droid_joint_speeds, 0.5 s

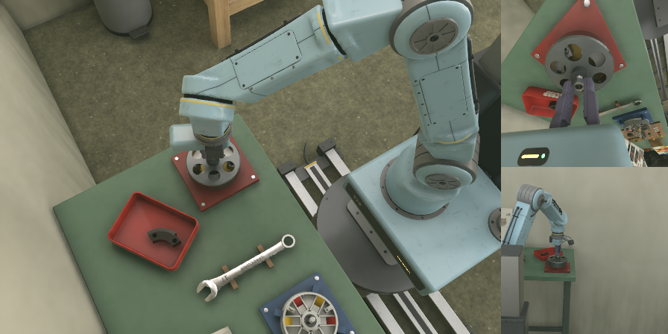R joints 47 21 21 106 -26 64 -104, 458 -233 911, 1 0 -100, -90 43 -1, 16. Torso joints 380. Camera 590 115 1692, -20 -34 -92, -86 51 1

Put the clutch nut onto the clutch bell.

[-0.27, -0.01, -0.31, 0.00, 0.13, -0.04, 1.30, 1.00, 0.000]
